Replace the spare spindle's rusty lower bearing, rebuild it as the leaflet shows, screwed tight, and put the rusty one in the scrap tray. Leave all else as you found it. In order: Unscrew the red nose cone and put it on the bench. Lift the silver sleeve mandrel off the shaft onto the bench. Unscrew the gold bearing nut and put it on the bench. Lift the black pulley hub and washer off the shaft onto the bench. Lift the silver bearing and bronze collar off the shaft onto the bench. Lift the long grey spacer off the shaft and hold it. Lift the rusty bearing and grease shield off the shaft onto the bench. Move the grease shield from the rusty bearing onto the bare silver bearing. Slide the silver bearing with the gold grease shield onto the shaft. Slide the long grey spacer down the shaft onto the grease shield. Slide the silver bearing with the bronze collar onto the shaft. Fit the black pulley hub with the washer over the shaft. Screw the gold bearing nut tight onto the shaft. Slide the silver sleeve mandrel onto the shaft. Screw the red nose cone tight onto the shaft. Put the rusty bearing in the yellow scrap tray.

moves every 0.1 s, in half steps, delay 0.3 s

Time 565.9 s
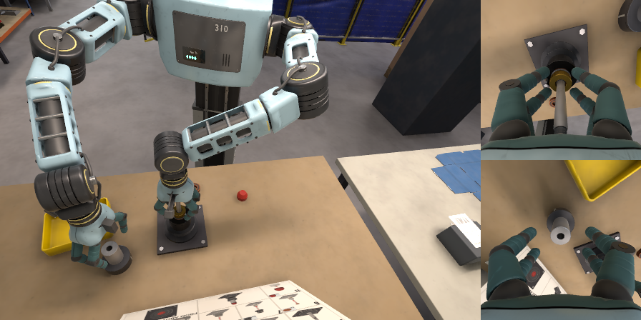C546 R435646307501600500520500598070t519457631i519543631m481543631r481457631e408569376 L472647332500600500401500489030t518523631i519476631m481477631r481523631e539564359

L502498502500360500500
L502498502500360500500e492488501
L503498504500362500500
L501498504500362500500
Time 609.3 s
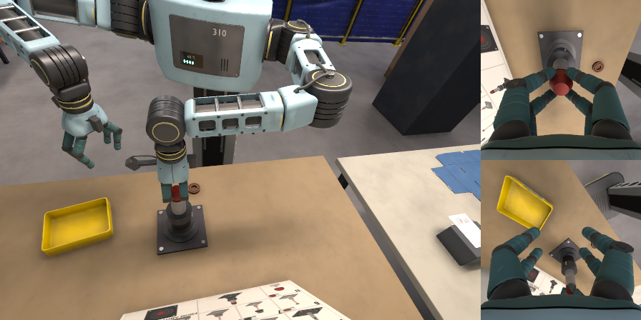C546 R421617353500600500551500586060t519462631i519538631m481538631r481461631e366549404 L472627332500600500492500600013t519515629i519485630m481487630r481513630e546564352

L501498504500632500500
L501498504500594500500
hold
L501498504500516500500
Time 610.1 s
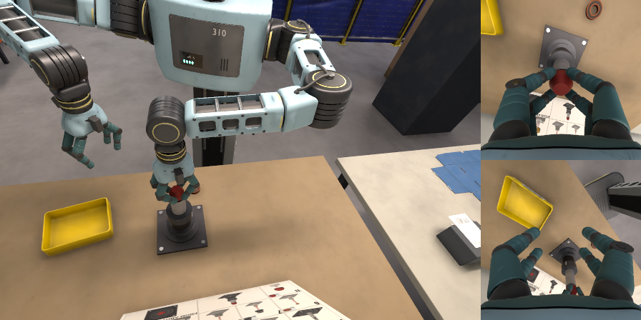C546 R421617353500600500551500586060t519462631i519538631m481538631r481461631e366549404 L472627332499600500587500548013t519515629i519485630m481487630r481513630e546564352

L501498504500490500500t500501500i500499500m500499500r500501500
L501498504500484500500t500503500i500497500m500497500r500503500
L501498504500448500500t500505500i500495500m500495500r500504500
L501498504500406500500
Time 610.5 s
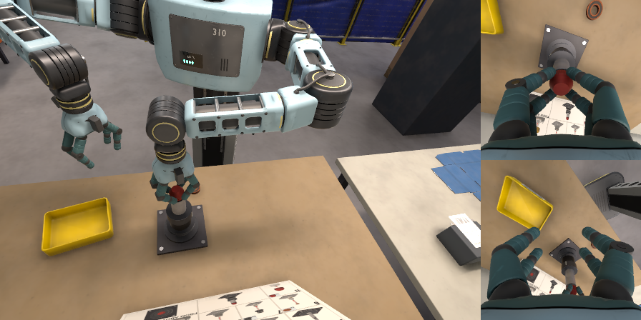C546 R421617353500600500551500586060t519462631i519538631m481538631r481461631e366549404 L472627332500600500587500550014t519515630i519485630m481487630r481514630e546564352

L503498504500374500500t500502500r500503500
L503500504500364500500t500499500
L502500502500362500500e498496500
L502500502500362500500
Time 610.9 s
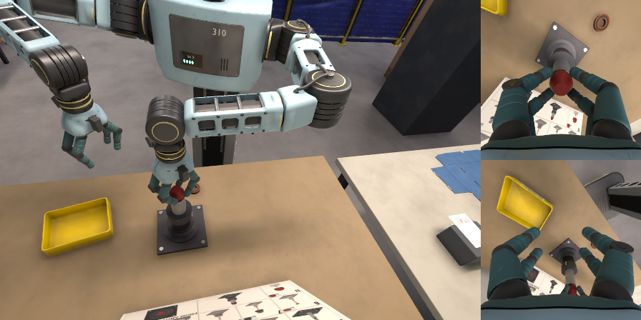C546 R421617353500600500551500586060t519462631i519538631m481538631r481461631e366549404 L472626332500600500564500577024t519520630i519480631m481482630r481518630e546564352

L502498502500362500500
L503498504500362502500t500502500i500499500m500497500r500503500
L503498504500362502500t500503501i500498501m500497501
L502500502500360500500m500497501r500503501
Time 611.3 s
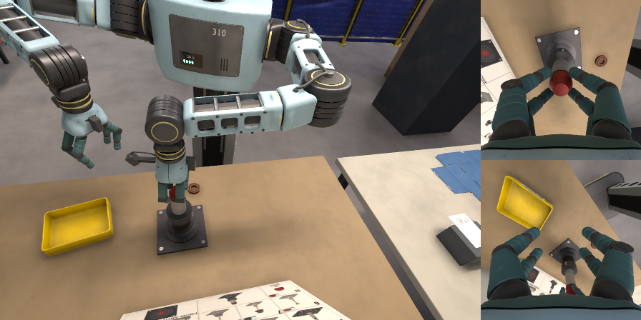C546 R421617353500600500551500586060t519462631i519538631m481538631r481461631e366549404 L472627332500600500487500599023t519519630i519480631m481481630r481519630e546564352

L502500502500360500500t500502501i500498500m500498501
L502500502500362500500i500499500e498492500
L502498502500362500500m500499500r500501500
L502498502500362500500m500499500
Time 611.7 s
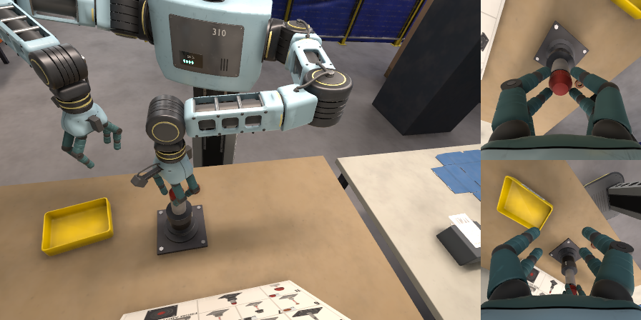C546 R421617353500600500551500586060t519462631i519538631m481538631r481461631e366549404 L472626332500600500418500558027t519522631i519478631m481479631r481522631e546563352

L502498502500362500500
L502498502500362500500
L502498502500362500500
L503500504500362500500
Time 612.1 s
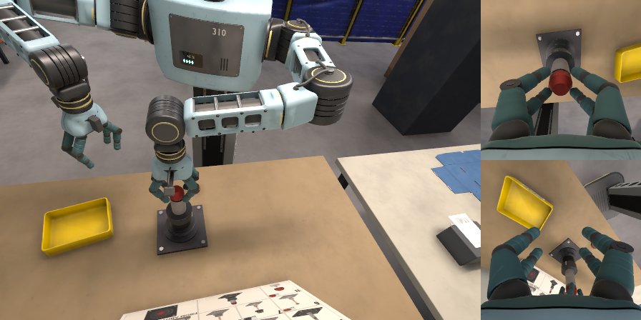C546 R421617353500600500551500586060t519462631i519538631m481538631r481461631e366549404 L472627332500600500402500479029t519522631i519477631m481478631r481523631e546562352

L503500504500362500500
L502500502500362500500
L502498502500360500500e496490501
Re504494497 L502498502500360500500
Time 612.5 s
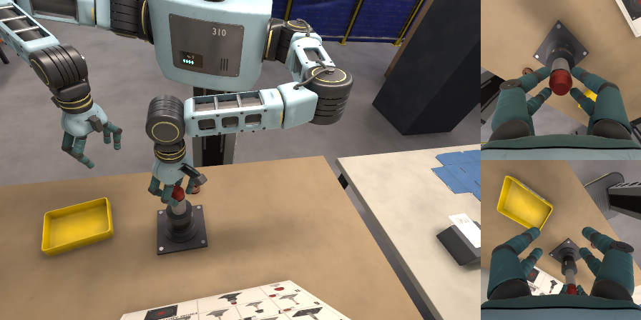C546 R421617353500600500551500586060t519462631i519538631m481538631r481461631e366549404 L472627332500600500449500414029t519522631i519477631m481477631r481523631e546562352

L502498502500362500500
L502498502502362502500
L502498502500362502500
L502500502500368500500
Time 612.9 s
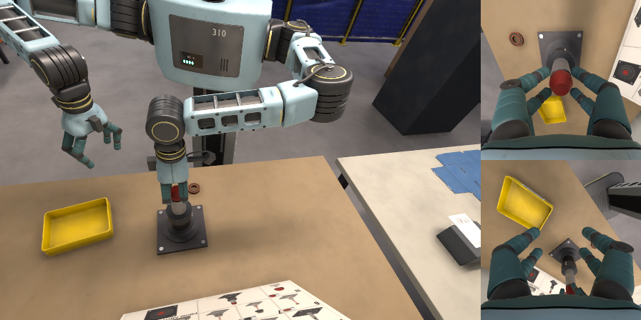C546 R421617353500600500551500586060t519462631i519538631m481538631r481461631e366549404 L472627332500600500529500404029t519522631i519477631m481477631r481523631e546561352

L502500502500408500500
L502500502500452500500
hold
hold
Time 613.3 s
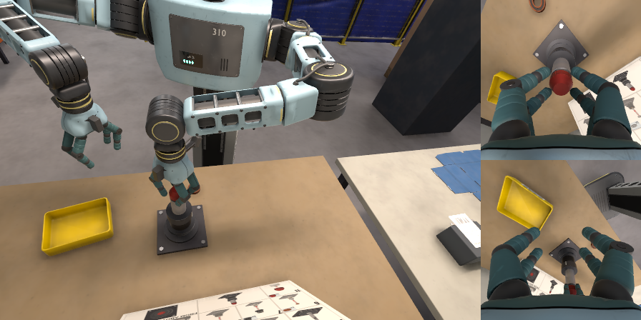C546 R421617353500600500551500586060t519462631i519538631m481538631r481461631e366548404 L472626332500600500589500454029t519522631i519477631m481477631r481523631e546560352

hold
Lt500494500i500506500m500506500r500494500
Lt500488500i500512500m500512500r500488500
Lr500488500
Lt499497498i500506498m500505498r500495498
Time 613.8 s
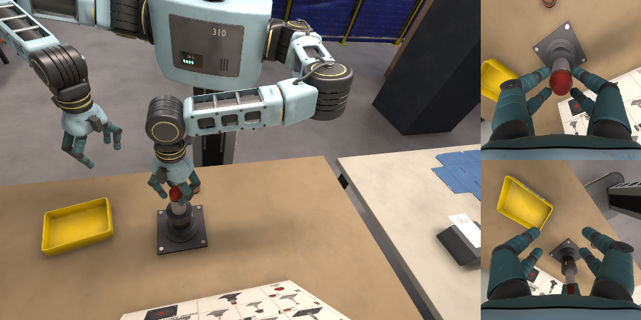C546 R421617353500600500551500586060t519462631i519538631m481538631r481461631e366548404 L472627332500600500594500466029t519522631i519477631m481477631r481523631e546560352

Lt499496497i500509496m500507496r500493496
Lt500494496i500512494m500510495r500490495
L503498504500508500500i500511495
L503496504500546500500t500494498i500509496m500508497r500491497
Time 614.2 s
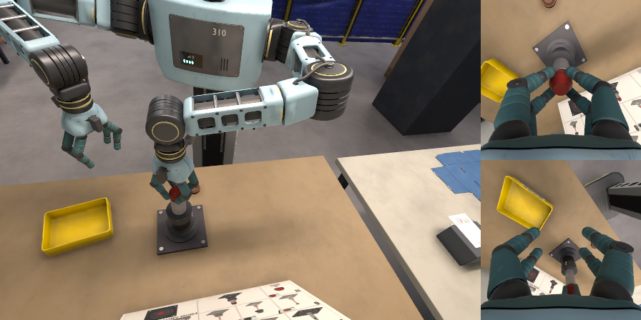C546 R421617353500600500551500586060t519462631i519538631m481538631r481461631e366548404 L472627332500600500594500466014t519515631i519484632m481485631r481515631e546560352

L503496504500590500500
L503496504500624500500
L503496504500636500500t499494498i500511496m500510496r500489496
L503496504500640500500t499493497i500513495m500512495r500487495
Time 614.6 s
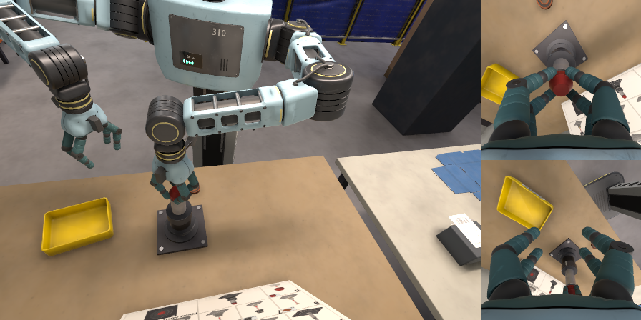C546 R421617353500600500551500586060t519462631i519538631m481538631r481461631e366548404 L472627332500600500588500453011t519514630i519486630m481486630r481515630e546560352

L503496504500640500500t499492497i500514494m500513495r500486494
L502496502500640500500
L502496502500640500500
L502496502500640500500
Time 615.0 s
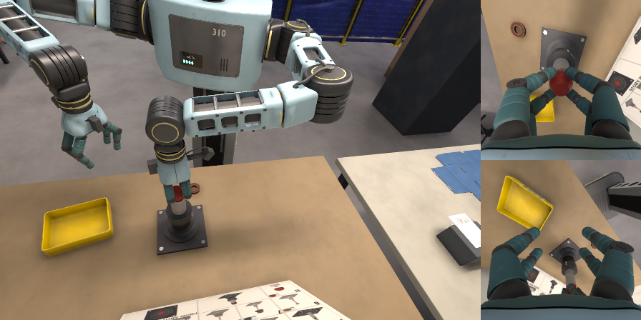C546 R421617353500600500551500586060t519462631i519538631m481538631r481461631e366548404 L472627332500600500528500404011t519513630i519486630m481487630r481514630e546561352

L503496504500640502500
L503496504500640502500
L503496504498640502500
L503496504498640500500
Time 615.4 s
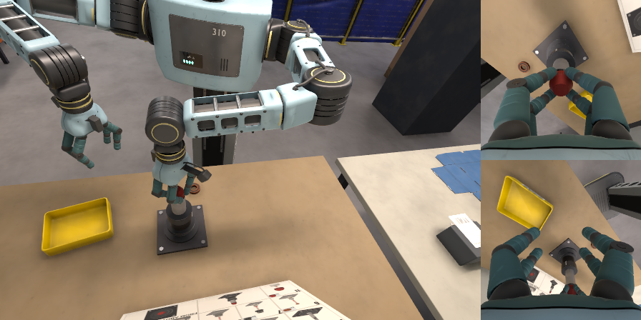C546 R421617353500600500551500586060t519462631i519538631m481538631r481461631e366548404 L472627332500600501447501415010t519513630i519486630m481487630r481514630e546562352

L503496504498640500500
L501496504500640500500
L503496504500640502500e500498500
L503496504500640502500
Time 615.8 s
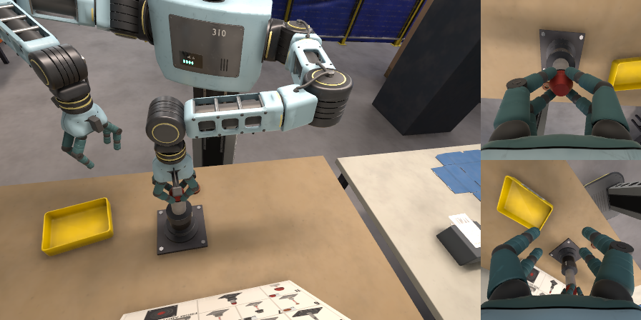C546 R421617353500600500551500586060t519462631i519538631m481538631r481461631e366548404 L472627332500600500402500482010t519513630i519487630m481487630r481514630e546563352

L503496504500640502500
L503496504500640500500
L503496504500640500500
L503496504498640502500
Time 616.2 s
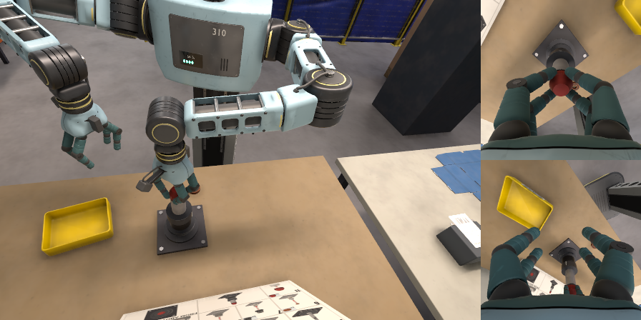C546 R421617353500600500551500586060t519462631i519538631m481538631r481461631e366548404 L472627332500600500420500561010t519513630i519486630m481487630r481514630e546563352

L503496504500640502500
L503496504500640502500
L503496504500640500500
L503496504498640500500
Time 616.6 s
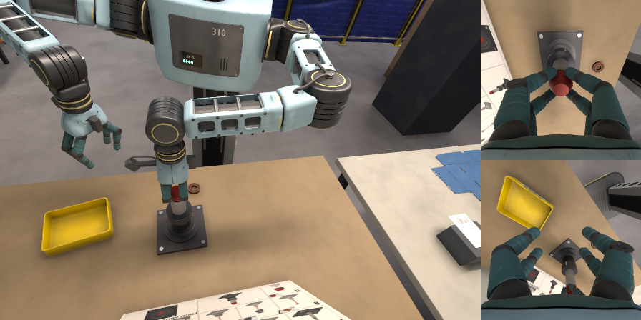C546 R421617353500600500551500586060t519462631i519538631m481538631r481461631e366548404 L472627332500600500491500600010t519513630i519486630m481487630r481514630e546564352

L503496504500632500500
L503496504500594500500
hold
hold
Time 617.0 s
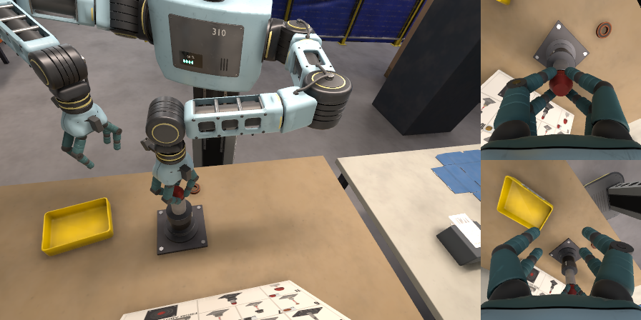C546 R421617353500600500551500586060t519462631i519538631m481538631r481461631e366548404 L472627332500600500568500573010t519513630i519486630m481487630r481514630e546564352

Lt500496499i500509497m500508497r500492497
hold
Lt500497499i500507498m500506498r500494498
L503496504500498500500t500499499i500503499m500502499r500498499
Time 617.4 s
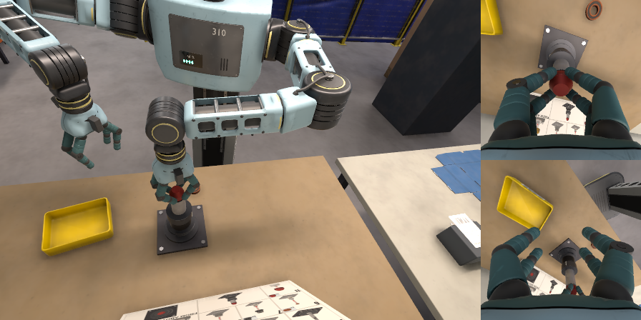C546 R421617353500600500551500586060t519462631i519538631m481538631r481461631e366548404 L472627332500600500587500549011t519514630i519486630m481486630r481514630e546565352

L503496504500494500500t500501500i500499500m500499500r500501500
L503498504500492500500t500503500i500497500m500497500r500503500
L503498504500484500500t500505500i500495500m500496500r500505500
L503498504500448500500t499508500i500493500m500493500r500508500
L502498502500408500500i500492500m500492500r500507500e498496500
L502498502500376500500i500495500r500504500
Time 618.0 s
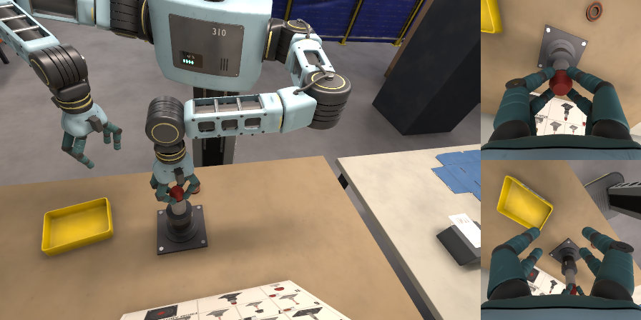C546 R421617353500600500551500586060t519462631i519538631m481538631r481461631e366548404 L472627332500600500585500552016t519516630i519484631m481484631r481516630e546565352

L502500502500366500500i500498500m500498500
L502500502500362500500
L502498502500362500500
L502498502500362500500t500500501
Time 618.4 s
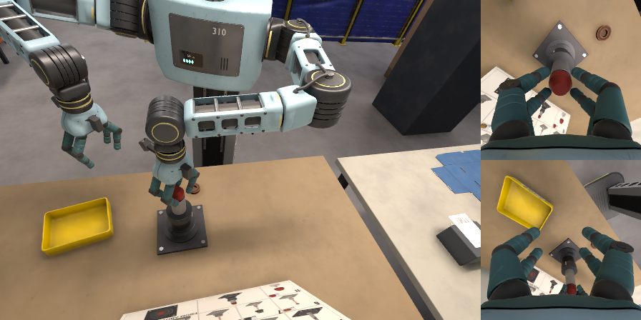C546 R421617353500600500551500586060t519462631i519538631m481538631r481461631e366548404 L472627333500600501547499588030t519523630i519476631m481476631r481523630e546564352

L502498502500362500500e498494500
L502500502500362500500
L502498502500362500500
L501498504500362500500r500500501
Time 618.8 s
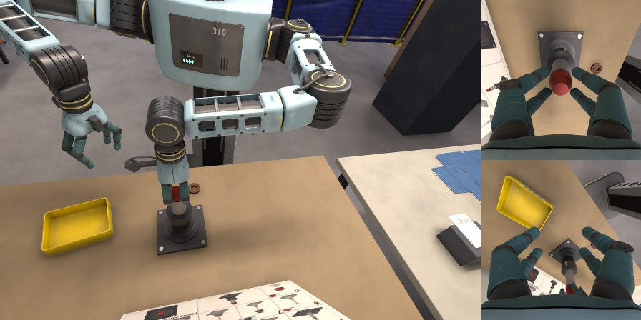C546 R421617353500600500551500586060t519462631i519538631m481538631r481461631e366548404 L472627332500600501467499594031t518523631i519476631m481477631r481523630e546564352

L503498504500362498500
L503500504500362498500
L502500502500362498500
L502500502500362500500
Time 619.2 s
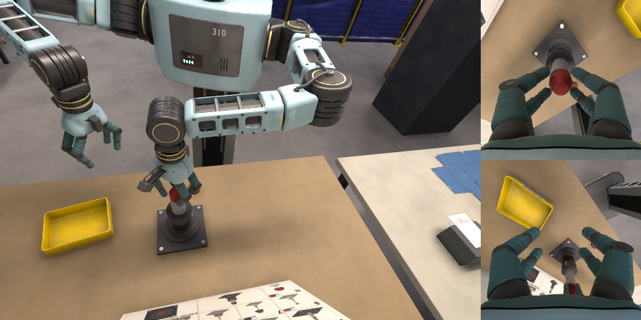C546 R421617353500600500551500586060t519462631i519538631m481538631r481461631e366548404 L472627332499600501408499540030t518523631i519476631m481477631r481523631e546563352

L502498502500362500500
L502498502500362500500e498492500
L502498502500362500500
L502498502500360500500
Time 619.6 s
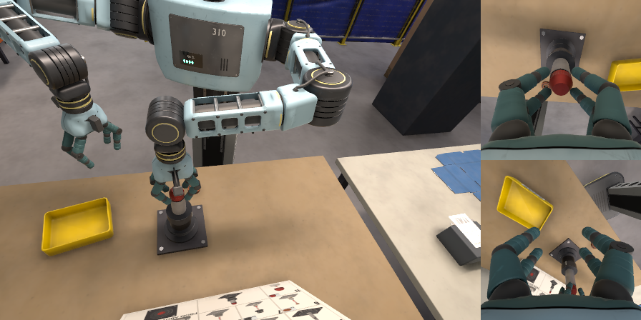C546 R421617353500600500551500586060t519462631i519538631m481538631r481461631e366548404 L472627332500600500409500460030t518523631i519476631m481477631r481523631e546563352

L502498502500360500500
L502500502500362500500
L502500502502362500500
L501500504502362500500
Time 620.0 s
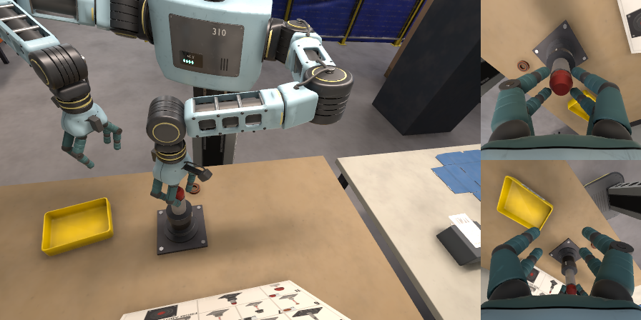C546 R421617353500600500551500586060t519462631i519538631m481538631r481461631e366548404 L472627332499600500468500405030t518523631i519476631m481477631r481523631e546562352

L502498502502362500500
L503498504500362500500
L502498502500370500500e496488501
L503500504500408500500
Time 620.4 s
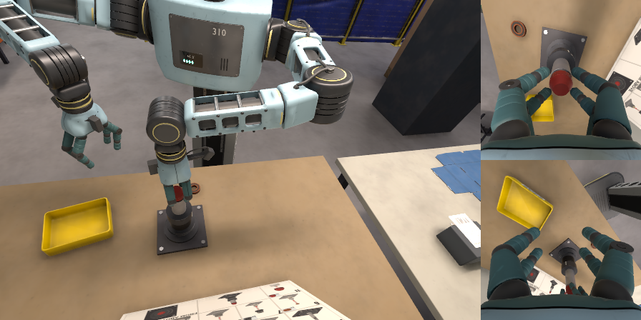C546 R421617353500600500551500586060t519462631i519538631m481538631r481461631e366548404 L472627332499600500548501412030t518523631i519476631m481477631r481523631e546562352

L502498502500452500500
L502498502
hold
hold
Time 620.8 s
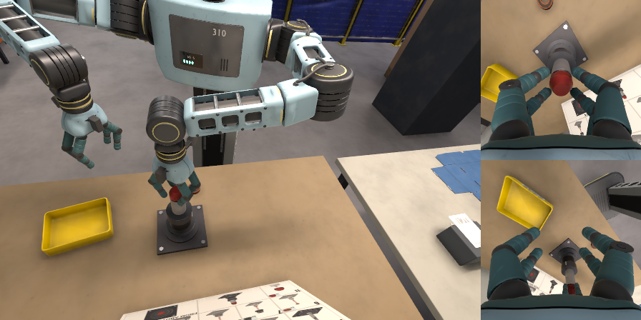C546 R421617353500600500551500586060t519462631i519538631m481538631r481461631e366548404 L472627333500600500593500463030t518523631i519476631m481477631r481523631e546560352

L502500502500500500500t500493500i500506501m500505501r500493500
Lt500488500i500512501m500511501r500487500
Lt500489500i500512500m500511500
Lt500497500i500507500m500506500r500494500
Lt500496498i500504498m500504498r500495498
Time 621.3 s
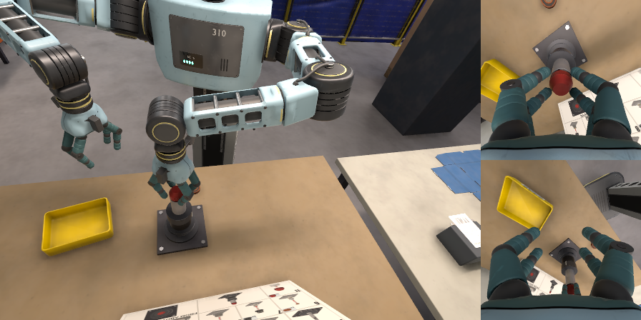C546 R421617353500600500551500586060t519462631i519538631m481538631r481461631e366548404 L472627332500600500594500466024t518519631i519479631m481479631r481520631e546560352

Lt500492496i500511495m500511495r500489495
Lt500490496i500514494m500514494r500485494
Lr500486494
L503498504500508500500
L500498502500546500500
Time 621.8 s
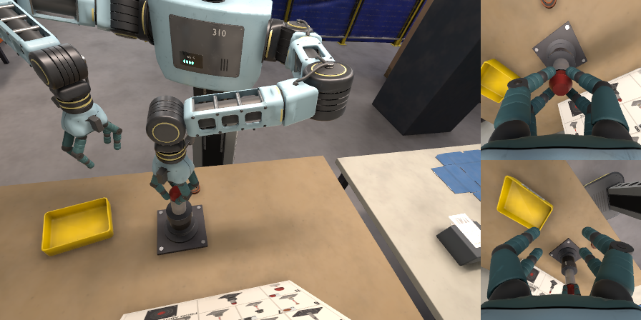C546 R421617353500600500551500586060t519462631i519538631m481538631r481461631e366548404 L472627332500600500594500466012t519514631i519485632m481484631r481515632e546560352

L500498502500590500500
L500498502500624500500
L502498502500638500500t499491496i500515493m500514494r500485493
L502498502500640500500t499490496i500516493m500516494r500484493
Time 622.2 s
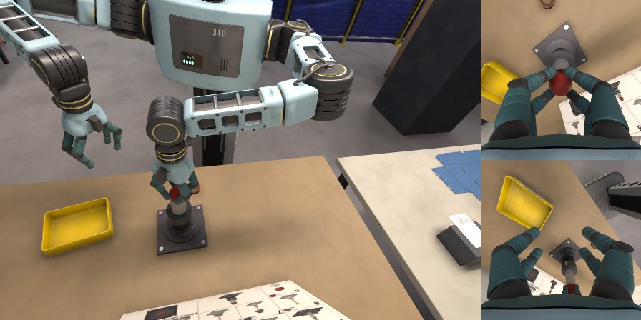C546 R421617353500600500551500586060t519462631i519538631m481538631r481461631e366548404 L472627332500600500591500459010t519512631i519486631m481485631r481514631e546560352

L503498504500640500500t499489496i500518492m500517493r500482492
L501498504500640500500
L503498504500640500500
L503498504500640502500t499490495
